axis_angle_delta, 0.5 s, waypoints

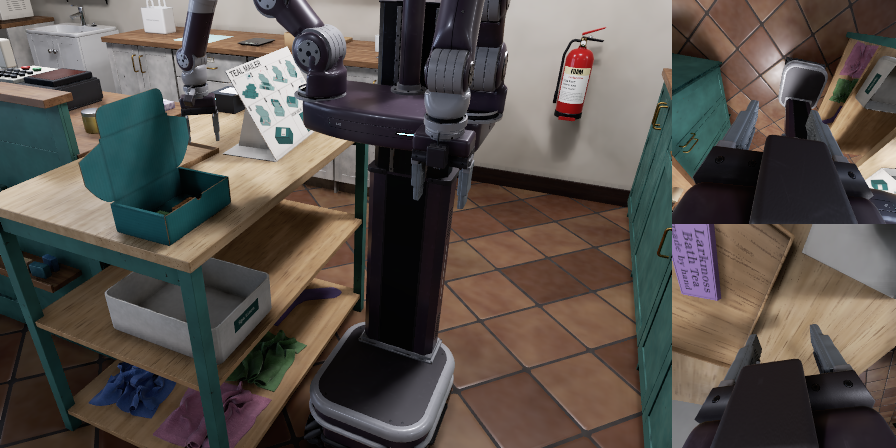R 64 -580 95, 0 2 -100, -61 79 1, 71. L 360 208 201, -11 0 -99, 0 -100 0, 70. Base. Camera 1185 407 602, -78 -39 -49, -44 90 0

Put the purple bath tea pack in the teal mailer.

right position: -0.9 -15.2 -1.9; rotation: -0.05 0.02 -1.00 21.6
left position: 0.0 0.0 0.0
base: 0.0 0.0 0.0
